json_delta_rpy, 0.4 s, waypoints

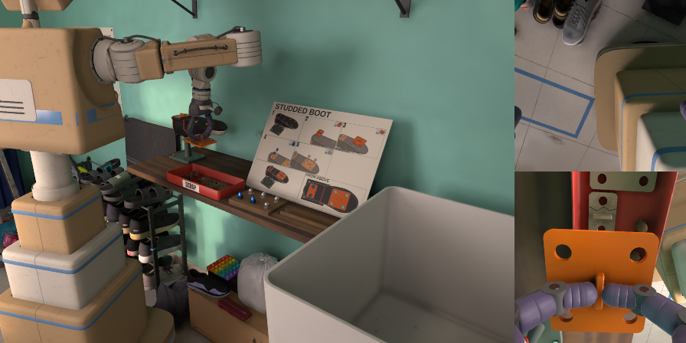R 293 -345 896, 7 11 -99, -91 42 -1, 2, tips 0 -10 129, 0 8 130. L 273 218 727, 0 0 -100, 0 -100 0, 126, tips 0 75 146, 0 -74 147. Base. Camera -911 -860 1269, 91 24 -35, 25 -97 0

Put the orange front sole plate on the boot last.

{"right": {"position": {"x": 45.1, "y": 43.0, "z": 60.3}, "rotation": {"roll": -6.2, "pitch": 3.5, "yaw": -0.7}, "grip": 0.00, "thumb": {"thumb_x": 0.0, "thumb_y": 2.1, "thumb_z": -1.0}, "index": {"index_x": 0.0, "index_y": -2.8, "index_z": -2.4}}, "left": {"position": {"x": -0.4, "y": 0.1, "z": 0.2}, "rotation": {"roll": -0.1, "pitch": 0.0, "yaw": 0.0}}, "base": {"forward": -0.1, "left": 0.1, "turn_left": 0.0}}
